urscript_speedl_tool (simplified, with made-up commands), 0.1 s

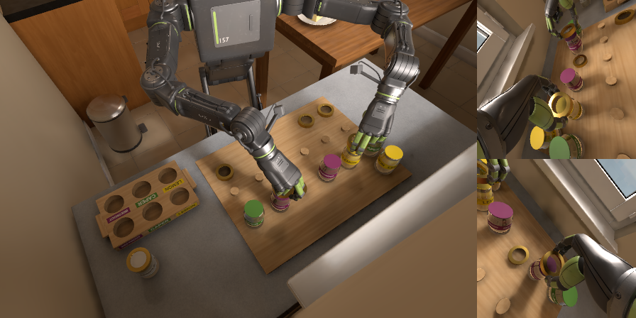R 94 672 355, 0 100 0, 78 0 -62, 52, tips 15 13 124, 23 81 125, 6 80 125, -10 43 56, -22 41 51. L 333 674 504, -1 100 0, 47 1 88, 52, tips 15 -13 124, 23 -81 126, 6 -80 125, -10 -43 56, -22 -42 51. Base. Camera 1650, -3 83 55, 100 4 0

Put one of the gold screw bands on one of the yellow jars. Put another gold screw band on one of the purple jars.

right: speedl(in_tool([-0.003, -0.006, 0.001, 0.00, 0.00, 0.00]), a=5)
right: rq_move(154)
right: set_thumb([0.000, 0.000, 0.000])
right: set_index([0.000, 0.000, 0.000])
right: set_middle([0.000, 0.000, 0.000])
right: set_ring([0.000, 0.000, 0.000])
right: set_little([0.000, 0.000, 0.000])
left: speedl(in_tool([0.004, -0.007, 0.002, 0.00, 0.00, 0.00]), a=5)
left: rq_move(155)
left: set_thumb([0.000, 0.000, 0.000])
left: set_index([0.000, 0.000, 0.000])
left: set_middle([0.000, 0.000, 0.000])
left: set_ring([0.000, 0.000, 0.000])
left: set_little([0.000, 0.000, 0.000])
set_base([0.000, 0.000, 0.00])
